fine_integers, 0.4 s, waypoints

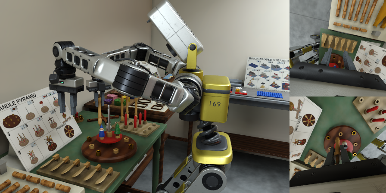R 472 -27 212, 0 0 -100, -75 -66 1, 18. L 445 341 309, 0 0 -100, 98 -18 0, 36. Base. Camera -2 1178 642, 19 -94 -29, -98 -21 2
47159,-2678,21198,28541,-13006,-44,1775,44499,34056,30895,24168,20049,56,3572,0,0,0

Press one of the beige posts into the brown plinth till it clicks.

47337,6628,19392,28934,-12145,53,0,44486,34035,30884,24165,20045,42,3572,-9,0,0
